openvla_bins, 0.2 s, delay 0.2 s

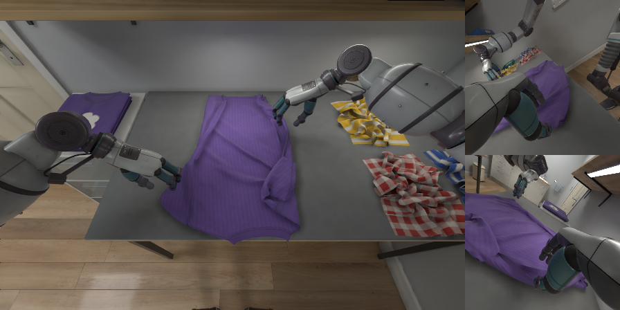R 210 -126 683, -11 59 80, -99 -12 -4, 41, tips 21 27 153, 30 88 155, 6 89 155. L -214 87 546, 12 59 80, -99 7 10, 50, tips 21 -23 153, 30 -94 155, 6 -93 155. Base. Head 0 54. Camera 1367, 0 -58 -81

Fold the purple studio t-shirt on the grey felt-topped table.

129 126 130 128 128 128 88 128 128 128 128 128 128 128 128 128 128 128 128 128 128 128 108 128 128 128 128 128 128 128 128 128 128 128 128 128 128
